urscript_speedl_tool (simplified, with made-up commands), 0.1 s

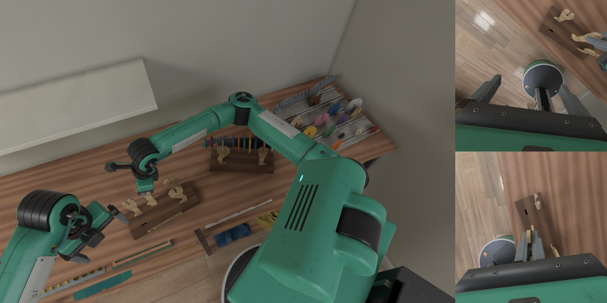R -323 746 336, -32 94 -13, -35 1 94, 5. L -337 614 146, 1 100 0, 62 0 78, 110. Base. Camera 994, -3 83 55, 100 4 0

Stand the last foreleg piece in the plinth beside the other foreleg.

right: speedl(in_tool([0.137, -0.051, 0.185, 0.16, 0.03, -0.44]), a=5)
right: rq_move(255)
left: speedl(in_tool([0.000, 0.000, 0.000, 0.00, 0.00, 0.00]), a=5)
left: rq_move(0)
set_base([0.000, 0.000, 0.00])
